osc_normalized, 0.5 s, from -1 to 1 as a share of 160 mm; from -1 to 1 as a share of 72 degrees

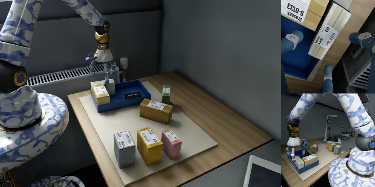R 476 135 113, -3 0 -100, 30 95 -1, 89, tips 0 -57 147, 43 25 147, -43 25 147. Base. Camera 6 -757 636, 53 66 -53, 79 -61 2

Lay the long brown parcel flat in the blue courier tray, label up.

[0.099, -0.324, 0.005, -0.004, -0.010, -0.106, -0.65, 0.000, -0.022, 0.003, 0.049, 0.021, 0.002, -0.046, 0.024, 0.002, 0.000, 0.000, 0.000]
